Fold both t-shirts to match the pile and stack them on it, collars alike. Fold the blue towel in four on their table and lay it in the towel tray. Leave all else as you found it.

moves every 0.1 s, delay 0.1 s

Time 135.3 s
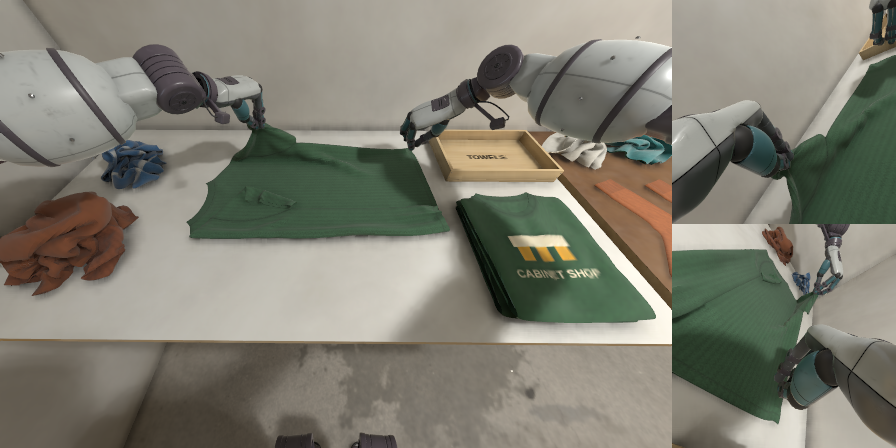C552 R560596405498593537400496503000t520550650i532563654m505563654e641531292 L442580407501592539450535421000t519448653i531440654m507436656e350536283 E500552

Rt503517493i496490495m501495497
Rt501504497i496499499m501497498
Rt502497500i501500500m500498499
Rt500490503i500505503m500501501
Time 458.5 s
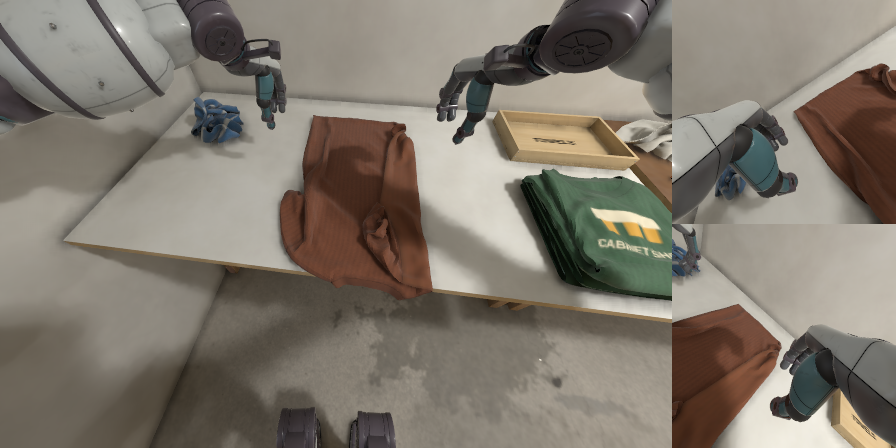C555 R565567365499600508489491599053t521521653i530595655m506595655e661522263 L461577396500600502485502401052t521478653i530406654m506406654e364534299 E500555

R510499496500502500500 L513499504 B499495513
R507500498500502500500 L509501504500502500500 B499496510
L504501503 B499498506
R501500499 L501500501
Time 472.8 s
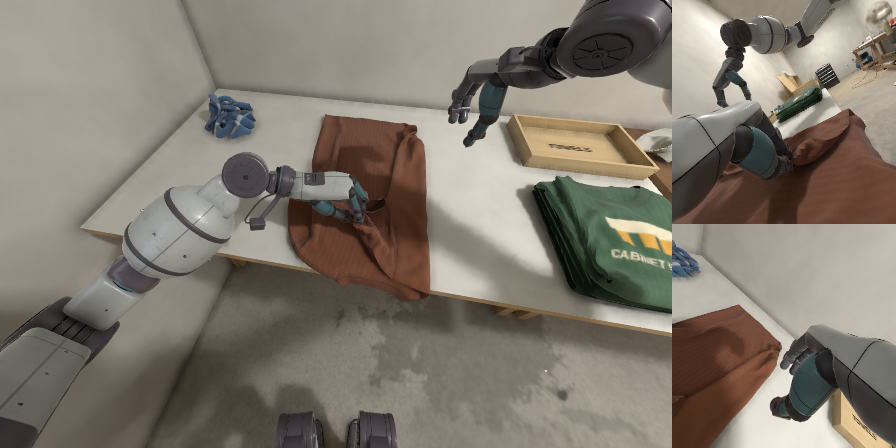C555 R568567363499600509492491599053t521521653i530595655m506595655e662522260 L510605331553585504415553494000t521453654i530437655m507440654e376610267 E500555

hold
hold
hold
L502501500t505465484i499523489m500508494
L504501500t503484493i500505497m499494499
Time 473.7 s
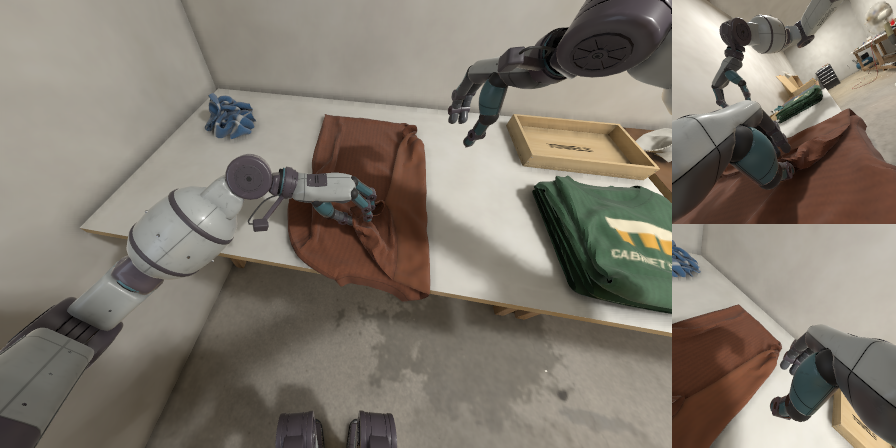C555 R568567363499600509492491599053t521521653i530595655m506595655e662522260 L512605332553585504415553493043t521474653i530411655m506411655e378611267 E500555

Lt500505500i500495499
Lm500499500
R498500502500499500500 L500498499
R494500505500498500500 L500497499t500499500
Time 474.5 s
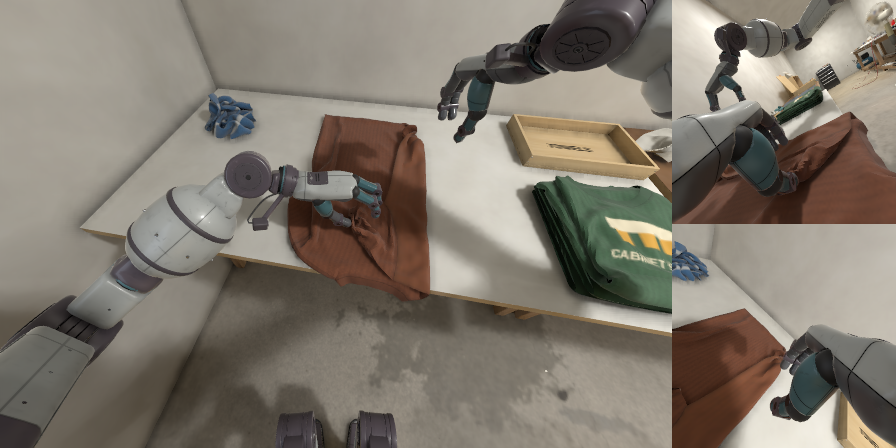C555 R562568370499600509484491598053t521521653i530595655m506595655e658522268 L511602331553585504415553493052t522478654i530406654m505406655e377610268 E500555

R469506529500489500500 L491485500
R469506531500488500500e480497532 L488485501
R468507530500488501500 L487487501
R468507530501489501500 L486490501
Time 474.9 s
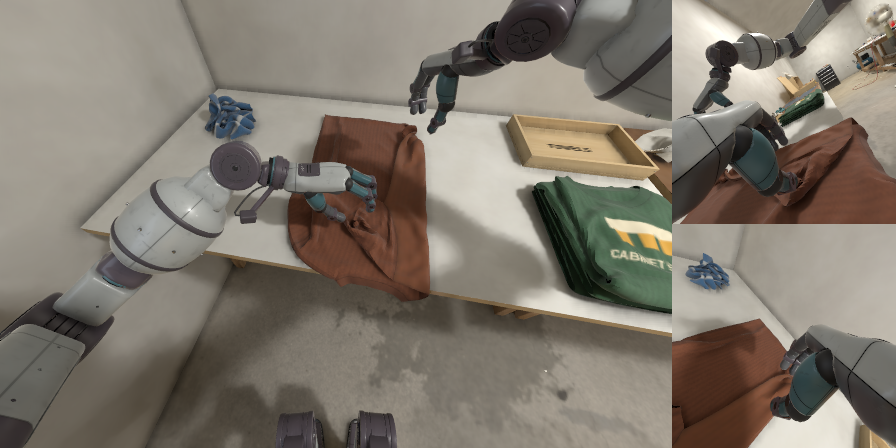C555 R549571382498600507468492594053t521521653i530595655m506595655e650523282 L507597331553585504415553493052t522478654i530406654m505406655e374607268 E500555

R467509529501489500500 L486494502500501503500
R468508530500489500500 L485494504500502506500
R468509530499490500500e473502531 L483494506500503509500
R468511530500491500500e470501531 L481495507500504511500
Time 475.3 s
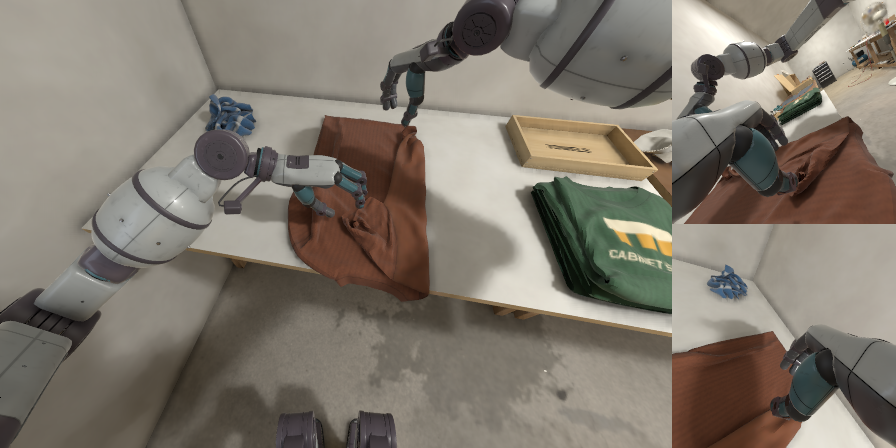C555 R535574394497600506453493588053t521521653i530595655m506595655e639523295 L500593332547588503412547496052t522478654i530406654m505406655e370602271 E500555

R468511529500490499500e469503530 L479496508500504512500
R467509529500490500500e467504529 L477494509500504512500
R469516528499491500500e468509527 L476498509500504512500
R468514529500491500500 L473496513500504512500
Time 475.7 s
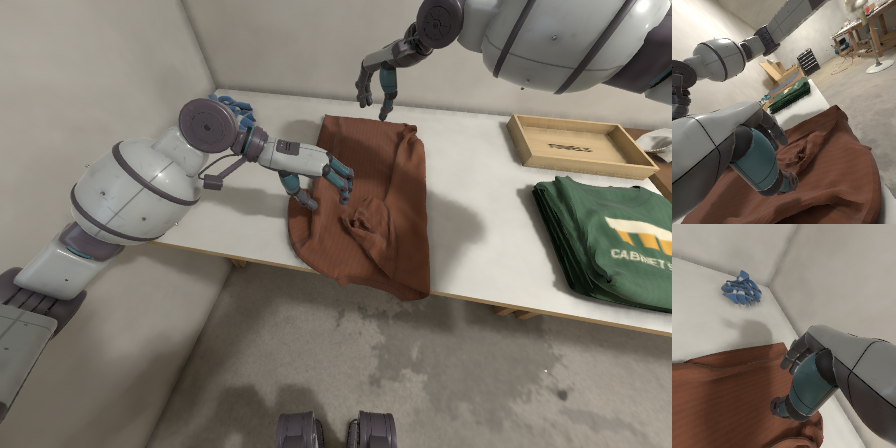C555 R522579406497600504442495581053t521521653i530595655m506595655e625525307 L490592336531595501405531501052t522478654i530406654m505406655e367593277 E500555

R469517528500491499500 L471499513500504512500
R469515528500491499500 L469496515500503512500
R470516527500491500500 L469498515500503512500
R471515525500491500500e462511520 L469498515500503511500
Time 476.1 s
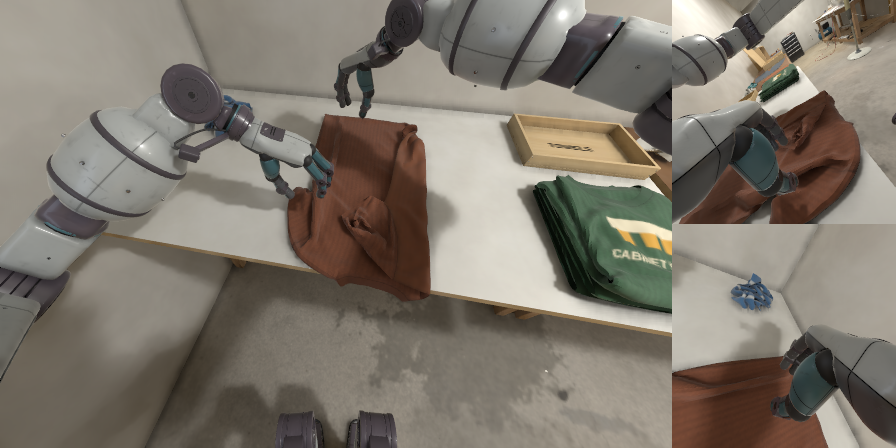C555 R509585417498600502431497572053t521521653i530595655m506595655e610530318 L477591341515599500401515506052t522478654i530406654m505406655e365585281 E500555

R476515521500493499500e466509517 L473499513500503509500
R480511517500494499500e472507512 L477499511500503508500
R487509511500496500500 L485500508500502506500
R493503508 L491499506
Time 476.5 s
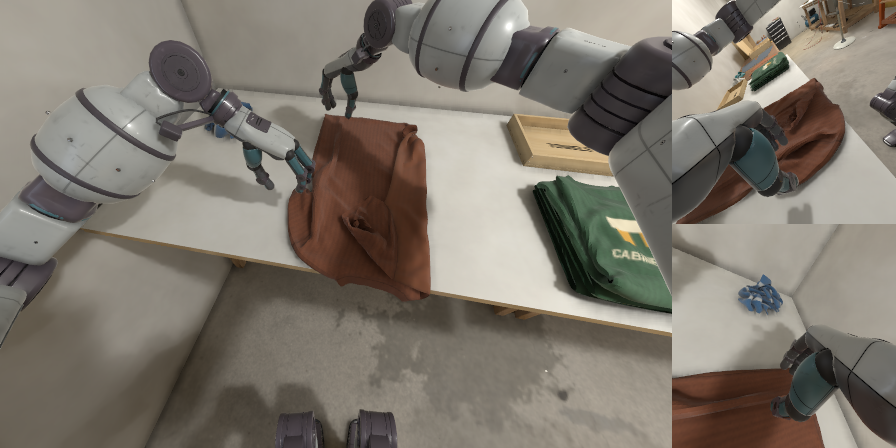C555 R501590425498600501425498566053t521521653i530595655m506595655e598533323 L467591346505600500401505510052t522478654i530406654m505406655e364580283 E500555

R498503503500499500500 L496500502500500502500
R499501501 L499500500
hold
hold
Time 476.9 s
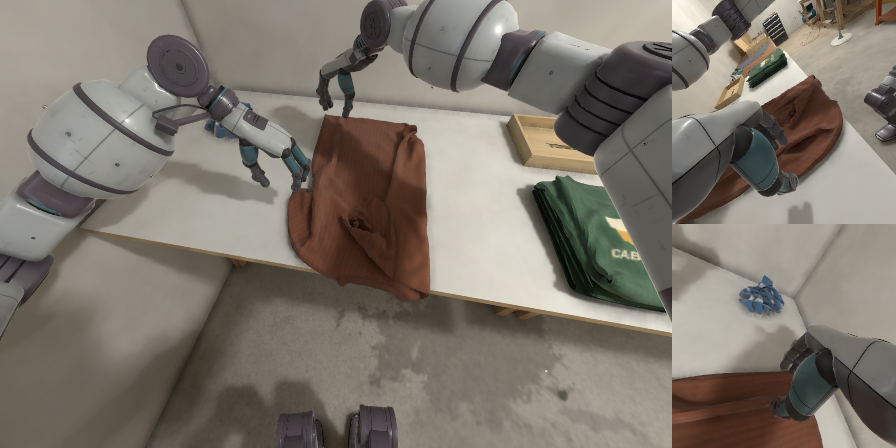C555 R500591426498600501424498565053t521521653i530595655m506595655e596534324 L466591346503600500401503510052t522478654i530406654m505406655e363579284 E500555

B501500500
B510499500
B524496499
B536494499
B539493498
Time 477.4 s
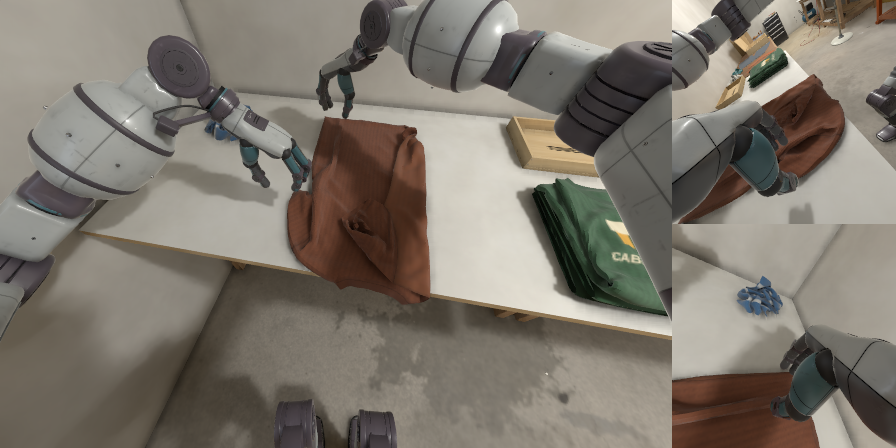C555 R500590426498600502424497565053t521521653i530595655m506595655e597534328 L466590347503600500401503510052t522478654i530406654m505406655e364579288 E500555

B531495499
hold
R498493493501500500500
R498492492
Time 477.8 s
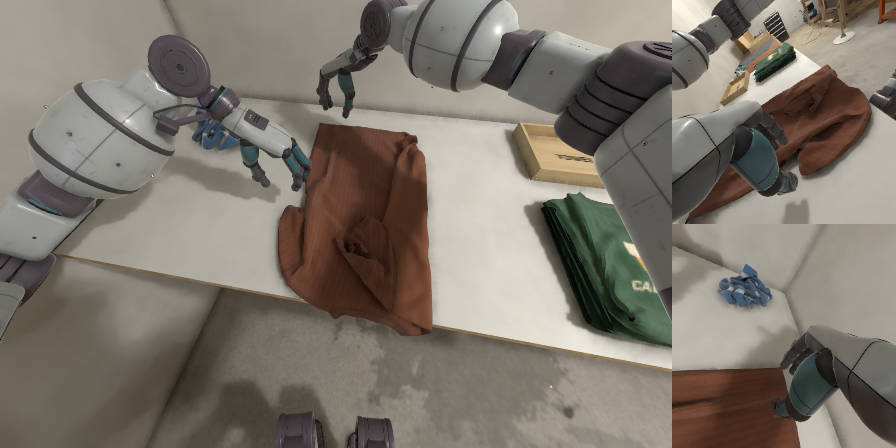C556 R500592425498600500424498565053t521521653i530595655m506595655e595534322 L466592346503600499401503510052t522478654i530406654m505406655e363579282 E500555

hold
hold
hold
hold
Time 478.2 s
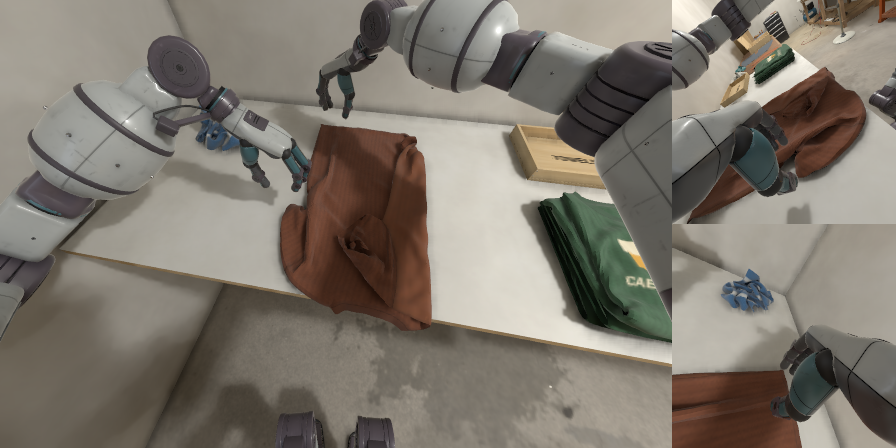C555 R500591426498600502424498565053t521521653i530595655m506595655e596534324 L466591346503600500401503510052t522478654i530406654m505406655e363579284 E500555

hold
hold
hold
hold
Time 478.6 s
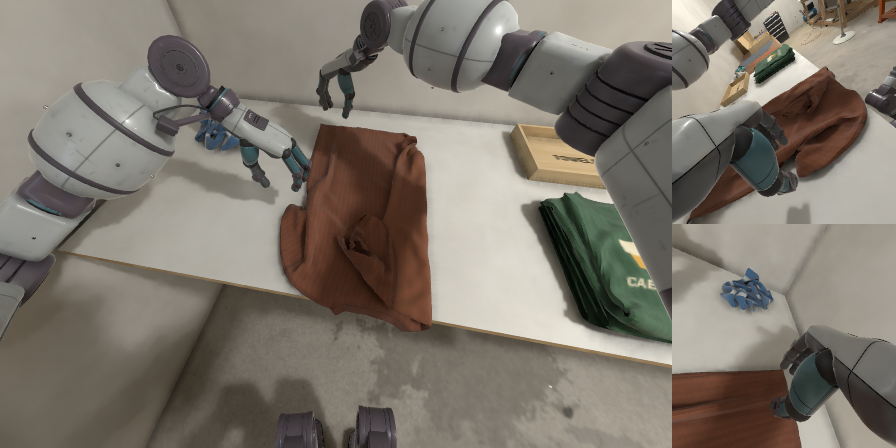C555 R500591426498600502424498565053t521521653i530595655m506595655e596534324 L466591347503600500401503510052t522478654i530406654m505406655e363579284 E500555

R498502504500499500500 L500502500
R494502506500498500500 L500503498
R488506511500497500500 L501506497500501500500
R485510516500496500500 L501510497500502500500
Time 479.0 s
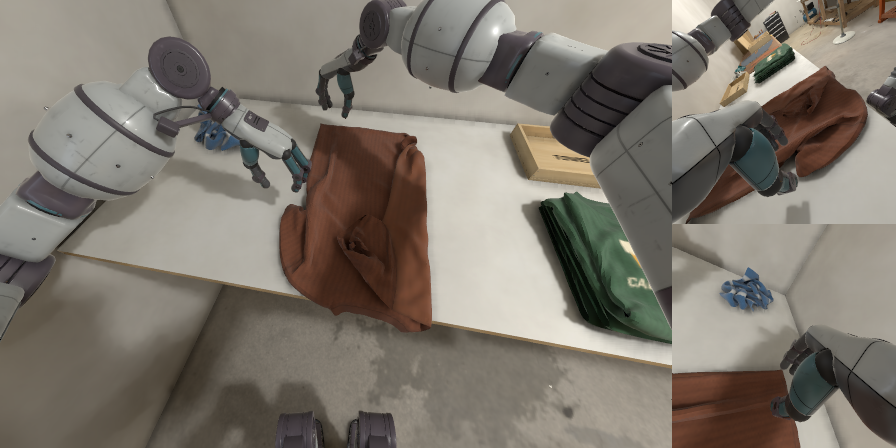C555 R499591427498600501423498564053t521521653i530595655m506595655e594535325 L466591346503600500401503510052t522478654i530406654m505406655e363579284 E500555

R484514518500495500500 L501514497500502500500
R484516519500494500500 L501516497
R485518517501494500500 L501517496500502500500
R487521514501494500500 L501519496
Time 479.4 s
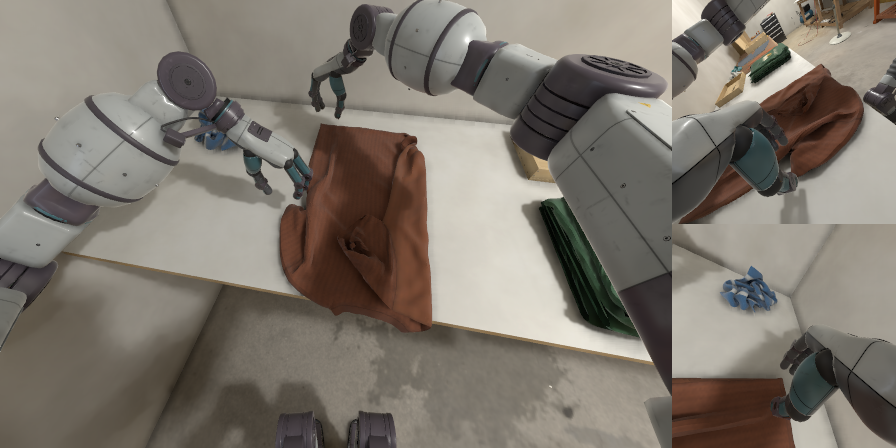C555 R493596434498600501419498559053t521521653i530595655m506595655e581539328 L466597345502600499401503512052t522478654i530406654m505406655e363581282 E500555

R490523511501494500500 L501522497500502500500
R492525509501495500500 L500525498
R494527507e480511502 L500526499500501500500
R496526505 L500525499
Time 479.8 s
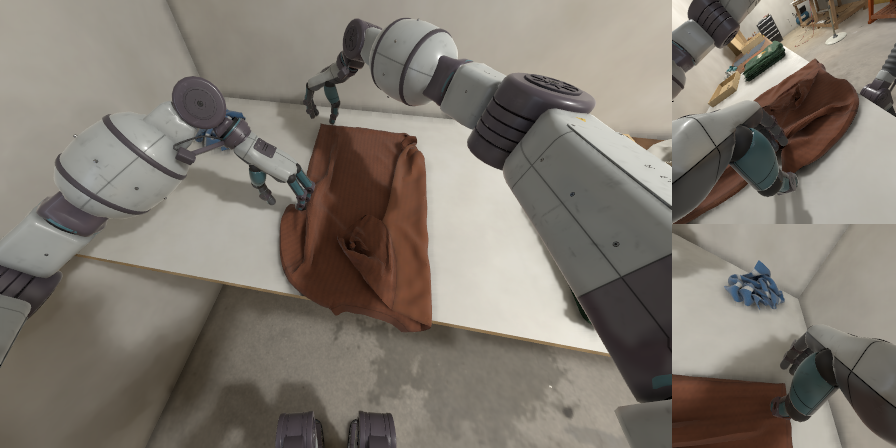C555 R488607439497600501414497551053t521521653i530595655m506595655e567547330 L467607343502600499401502515052t522478654i530406654m505406655e363586279 E500555

R499520503 L500519499
R500513501 L500512499
R500505500
Rt500501500 L500505500
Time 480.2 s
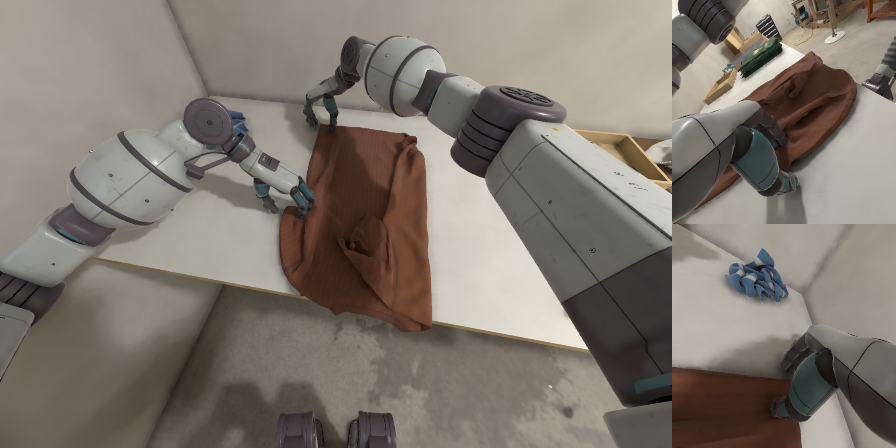C555 R487614440498600501414497551054t521521653i530595655m506595655e564549330 L467613343503600499401503515052t522478654i530406654m505406655e364588277 E500555

hold
Li501499501
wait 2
R501504501t501502500i500499500m500498500 Lt500498500i500501501m500502500
R501504500t501505500i500495500m500495500 L501505500t500495500i500504500m500505500
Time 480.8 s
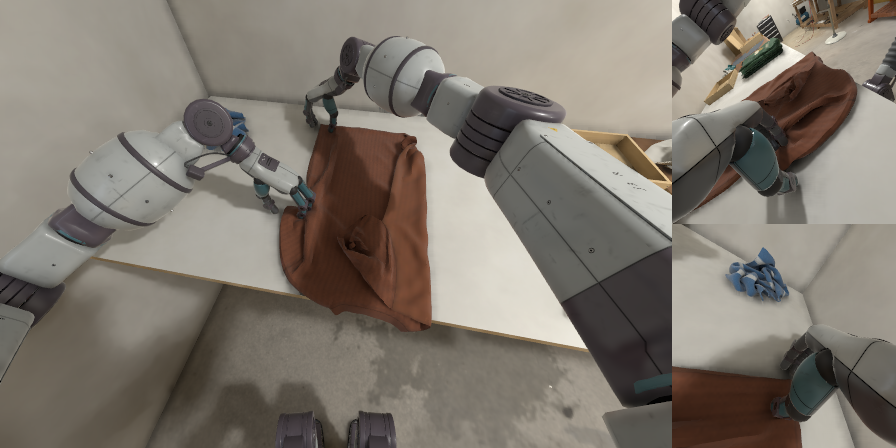C555 R487614440498600502414498551053t521521653i530594655m506594655e564549331 L467613344503600499401504515052t522478654i530407655m505406655e364588277 E500555

R502504500m500495500 L502505500t500495500i500505500m500505500
R503504500i500495500m500494500 L502505500t500495500i500506500m500505500
R503504499t500504500i500495500m500494500 L502505500t500495500m500505500
R502504499t500504500i500495500m500494500 L502505500t500495500i500505500m500505500
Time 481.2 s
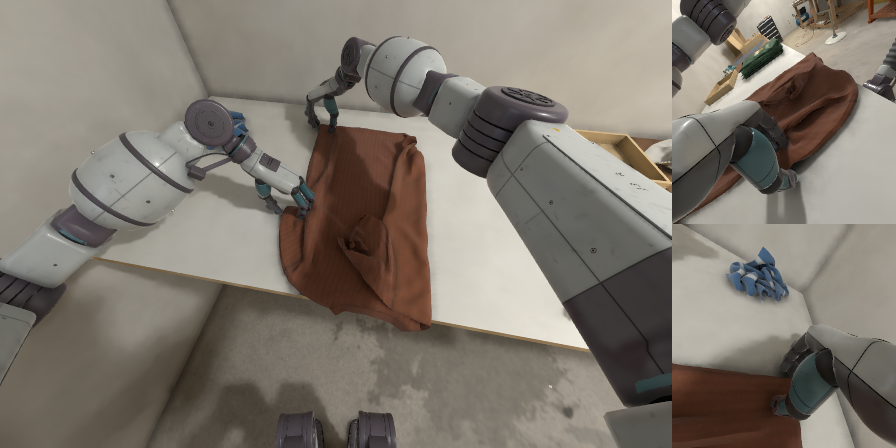C555 R488614440498600502414498551042t521526653i529588655m506587655e566549330 L468613343504600499401504515040t522472654i529411655m506412655e364588278 E500555

R502504499i500495500m500494500 L502505500t499495500i500505500m500505500
R502504499t500503500i500495500m500494500 L502505500t499495500i500505500m500505500
R502504499t500504500i500495500m500494500 Lt500495500i501505500m500505500
R502504499i500495500m500494500 L501505501t500495500i501505500m500505500
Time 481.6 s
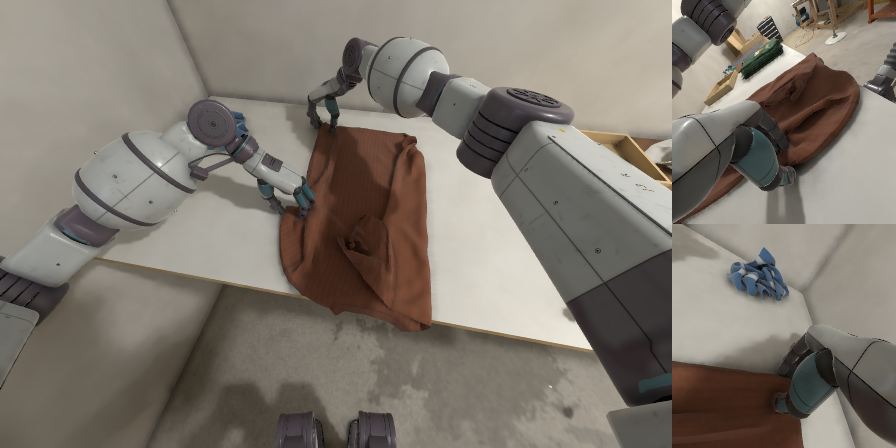C555 R489614439498600502414497551031t521529653i529582655m506580655e567549330 L469613343504600499401504515029t521466654i529416655m506419655e365589278 E500555

R503504499t500504501i500495500m500494500 L501505501t500495500i501500500m500506500
R503504500t500504501i500495500m500494500 L502505500t500495500i500499500m500506500
R503504500t501504500i500495500m500494499 L502505500t500495500m500506500
R503504499t500506500i500495500m500494500 L502505500t500495500m500506500
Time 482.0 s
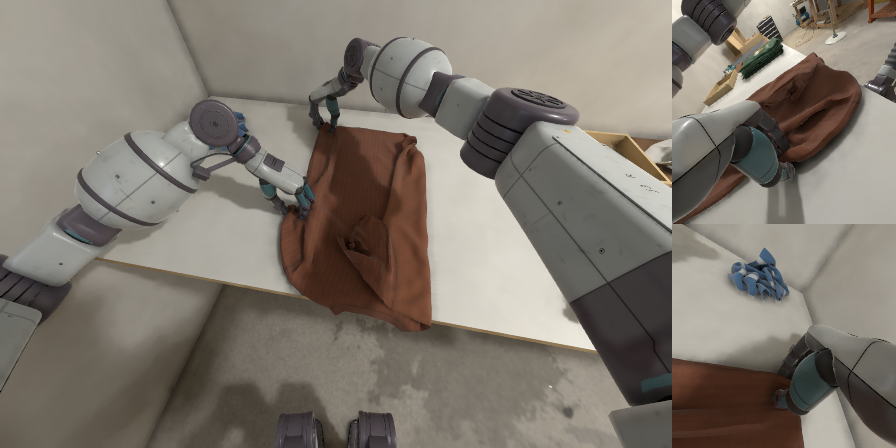C555 R490614439498600502414497551020t521534654i529576655m506572655e569550330 L470613343503600499401503515018t522460654i530418654m506425655e365589279 E500555

R503505499t500506500i500495500m500495500 L502505500t500495500m500506500
R502504499t500505500i500495500m500495500 L503505500t500494500m500506500
R502504499t500506500i500494500m500494500 L503505500t500494499m500506499
R502504500t500506500i500494500m500495500 L503504500t500494499m500507499
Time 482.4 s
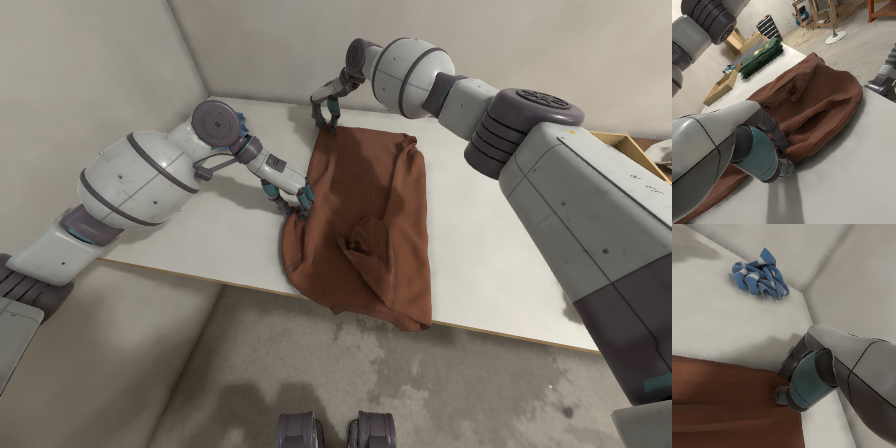C555 R491614438498600502414497551010t521539654i529570655m506567655e570550330 L471613343503600499401503515009t522455654i530421653m505431655e366589279 E500555

R503504500t500506500i500494500m500495500 L503504500t500495499m500506499
R503504499t500507499i500494499 L503505500m500506500
Rt500507499i500494499 L503505500t499496500
R502504500t500507499 Lm501501499
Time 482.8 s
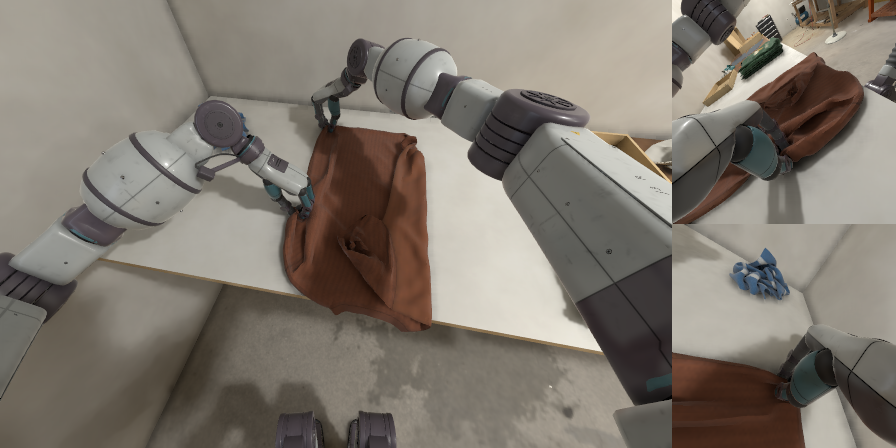C555 R492614438498600502414497551000t521544654i530564655m506562655e572550329 L472613343503600500401503515002t522451653i530421653m505437655e366589280 E500555

Rt501508498i500495498m500496498 Lt499495500
Rt502521493i499485494m501492496 Lt499494499i500496501m500502499
Rt504533486i499477489m501488493 Lt500487495i500503499m500508497
Rt505537484i499474488m501487493 Lt502475489i500511497m501512495
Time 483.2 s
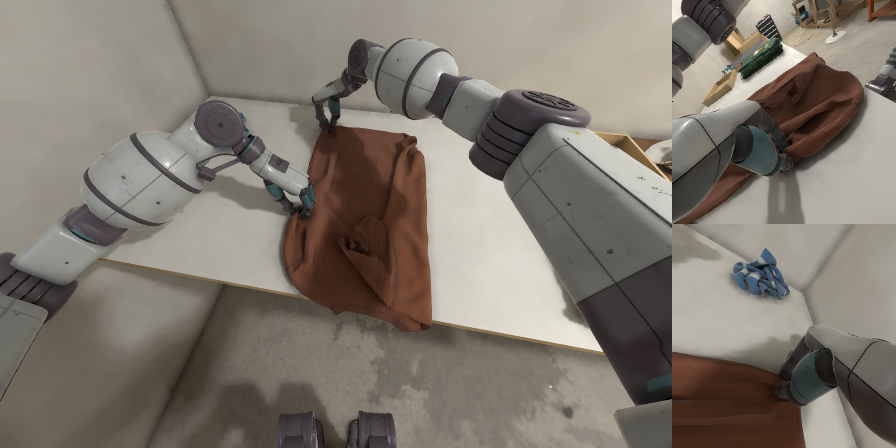C555 R492614438498600502414497551000t521546654i529564655m506561655e573550329 L472613343503600500401503515000t522449654i529421653m505435655e367589280 E500555

Lt504466483i500517494m502515492
Rm502489494 L500504501i500515495
hold
Lt501471485
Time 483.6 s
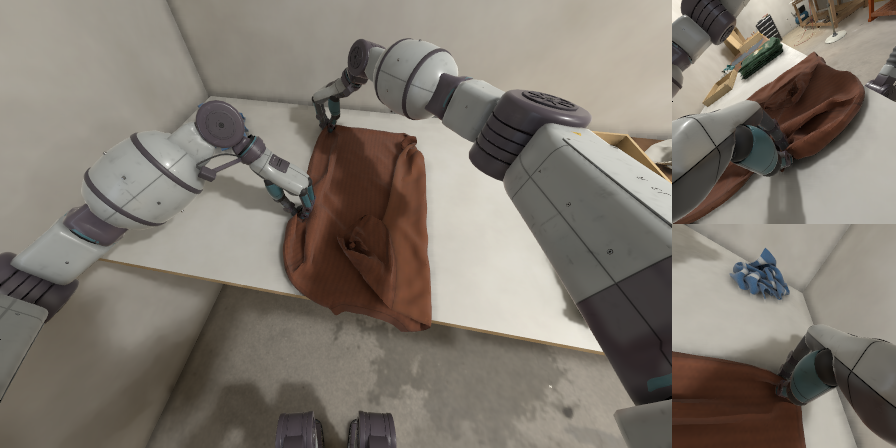C555 R492614438498600502414497551000t521547653i529564655m504558654e573550329 L472613343503600500401503515000t526444652i530425652m508436655e367590280 E500555

hold
R500503500 L499502500
R500501500 L498499499
R501497500 L496492498
R501493500 L493485497
R501490500 L491480496
R501489499 L489479494500501500500
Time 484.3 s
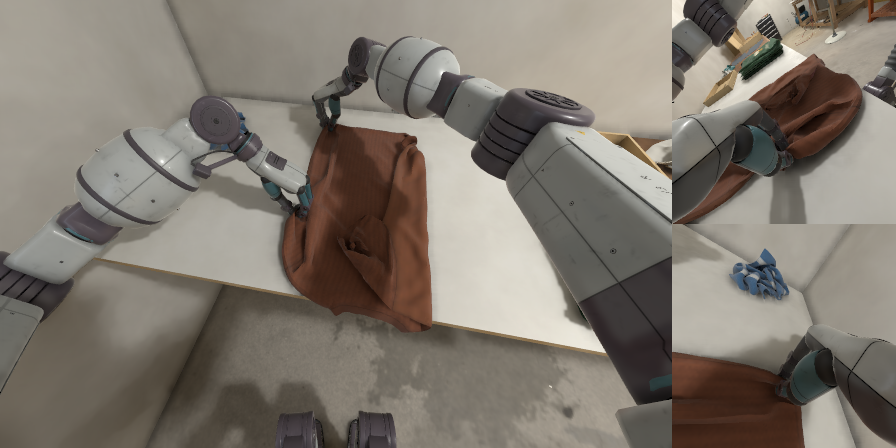C555 R493613437498600501414497551000t521547653i529564655m504558654e574549329 L471610342502600499401503515000t526444652i530425652m508436656e365588279 E500555

R501490499e504493500 L487480493500502500500
R502491500e504493500 L486482493500502500500
R502492500500500501500e505495500 L486483492500503500500e489487496
R503493499 L485484491
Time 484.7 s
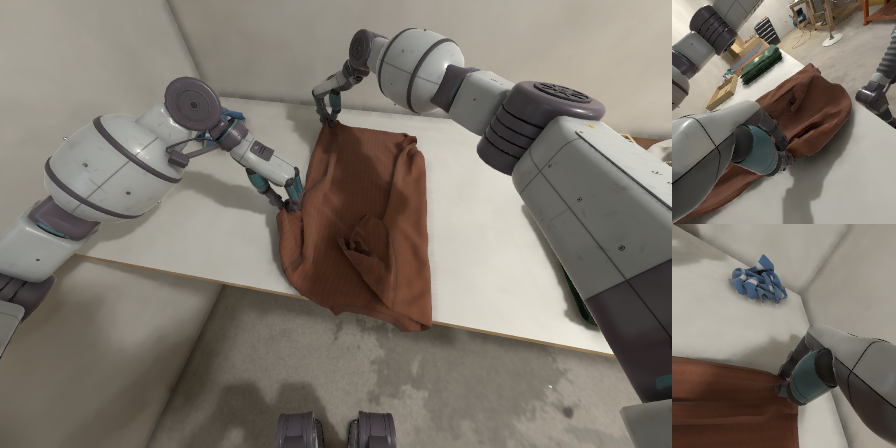C555 R493608437497600502414497551000t521547653i529564655m504558654e575546329 L465601339503600500402503517000t526444652i530425652m508436656e360582277 E500555

R503494499500500501500 L485485491499502500500
R504494499501500501500 L484487491499502500500
L487490492499502500500
R502498500 L490494494500502500500
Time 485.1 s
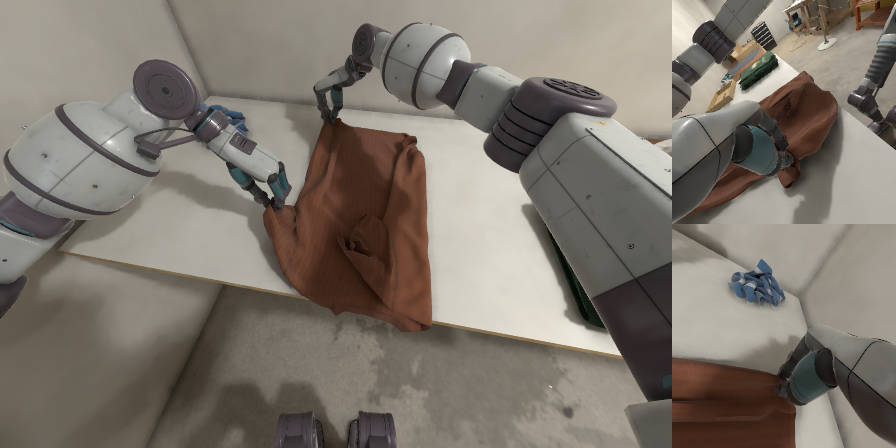C555 R495605437496600503414495551000t521547653i529564655m504558654e578546328 L459595335503600500402503520000t526444652i530425652m508436656e356578274 E500555

L495497497
L498499499
R500500500
hold
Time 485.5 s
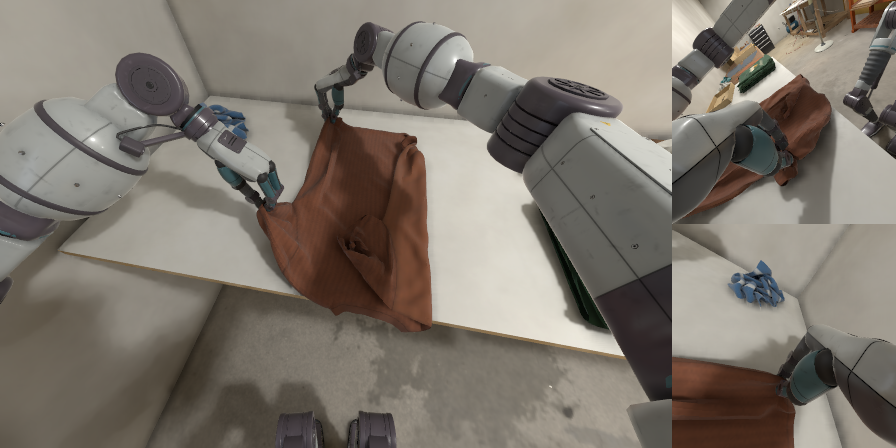C555 R495605437496600503414495551000t521547653i529564655m504558654e578546328 L457593334503600500402503522000t526444652i530425652m508436656e355578273 E500555

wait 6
L501499500
R501499500500499501500 L503498499500499501500
R502499499 L505496498
R504498499501500502500 L508494497500499502500
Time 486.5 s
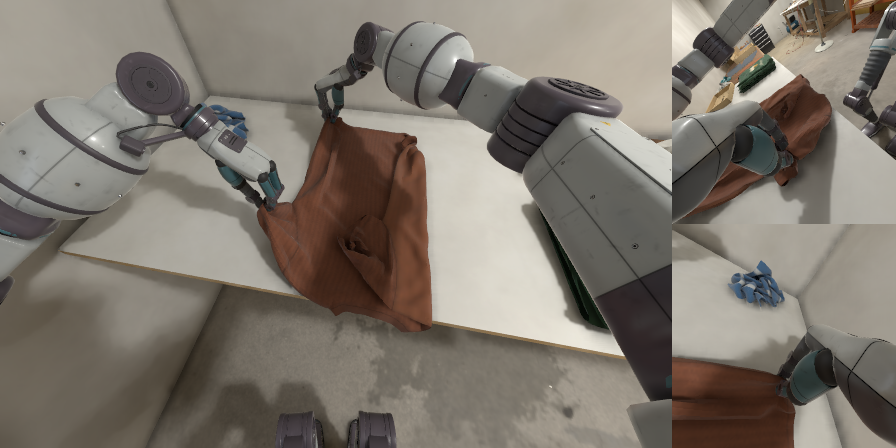C555 R495605437495600503414495551000t521547653i529564655m504558654e579546328 L458593333502600500402502521000t526444652i530425652m508436656e355578274 E500555

R505497499501500502500 L511492496500498502500
R507497499502500503500 L514491495500498503500
R507497499502499503500 L517489494501498503500
R509497498502499503500 L520488494501497503500
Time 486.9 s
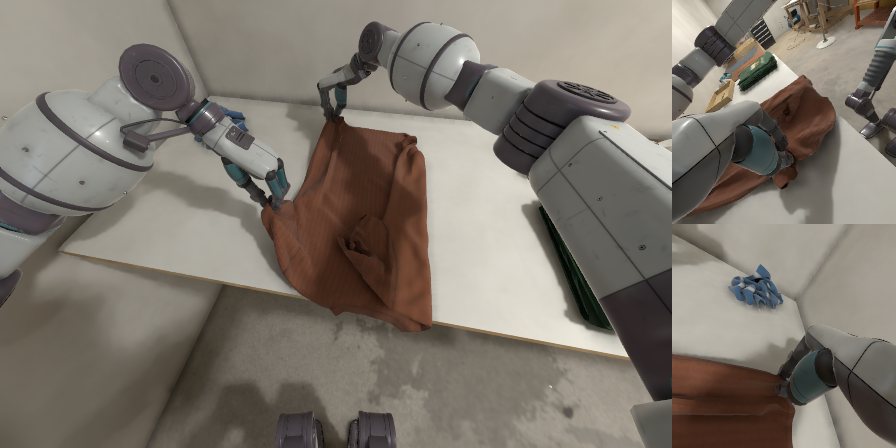C555 R497603436492600505414491550000t521547653i529564655m504558654e583547327 L462590332499600500402499519000t526444652i530425652m508436656e358577279 E500555

R510496498502499504500 L522489493501496504500
R510497498502499505500 L523491493500496505500
R511498498502499505500 L525491493500495505500
R510498498502499505500 L525492494501495505500
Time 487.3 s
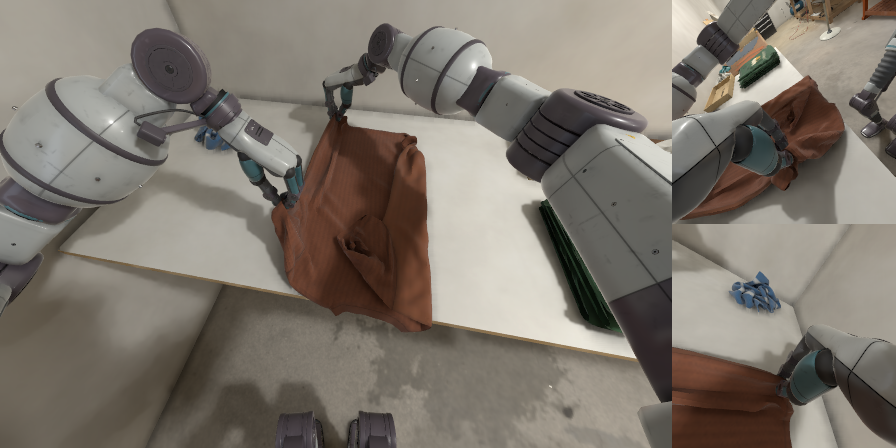C555 R501602436487599508414485549000t521547653i529564655m504558654e589550325 L471585329492600500401492513000t526444652i530425652m508436656e364576287 E500555

R510497498502499504500 L525493493501495505500
R511498498502498504500 L525493493501495505500
R510499498503498505500e513506494 L525494493500495505500
R510500498503499505500 L526496494500495505500
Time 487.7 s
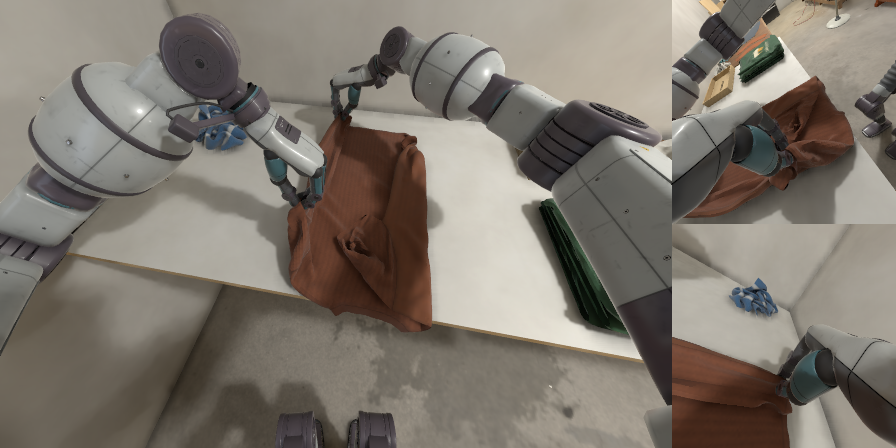C555 R504601435480598510414478546000t521547653i529564655m504558654e595553322 L481582326485599501401485506000t526444652i530425652m508436656e373575296 E500555

R511499499502499505500 L527498494500496505500
R510501498502499504500 L526501493500496505500
R510502498502499504500 L525503494500495505500
R510502497502499504500 L525505494500495505500
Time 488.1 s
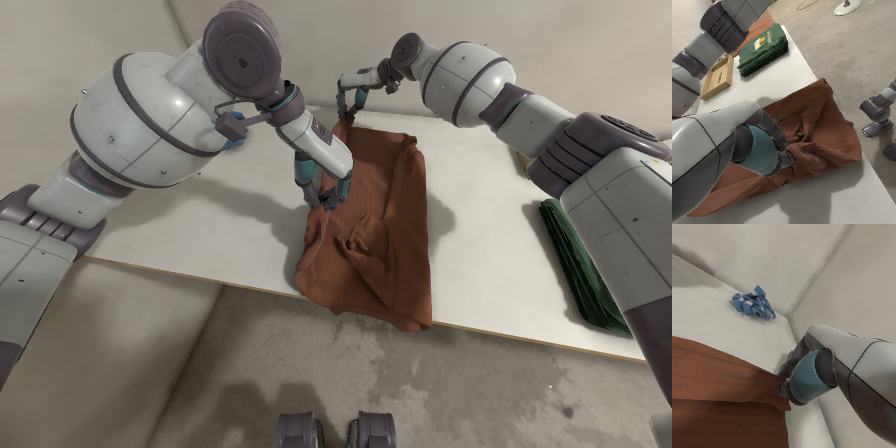C555 R508601434474596514415471544000t521547653i529564655m504558654e599556319 L491582324477597499403477499000t526444652i530425652m508436656e384574305 E500555

R510502498502498504500 L525507494500495504500
R510503498501498504500 L525509495500495504500
R509503499501499504500 L524511495500495504500
R509504499502499504500 L523511495500496505500
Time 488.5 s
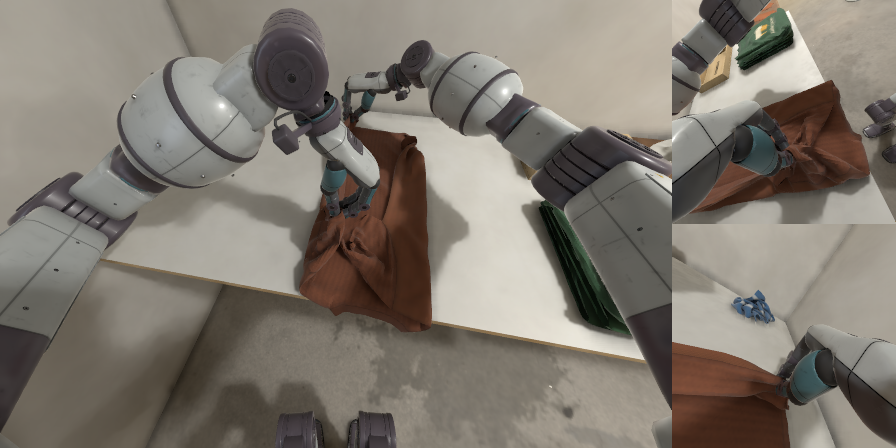C555 R512602433469594515416465541000t521547653i529564655m504558654e602560317 L502585321471596497405471492000t526444652i530425652m508436656e394574311 E500555

R509505498502499504500 L522512495500496505500
R509505498502499504500 L523513495500496504500
R509505498502499504500 L521516495500496503500e521504507
R509506498502498504500 L519517496500496503500e518504506
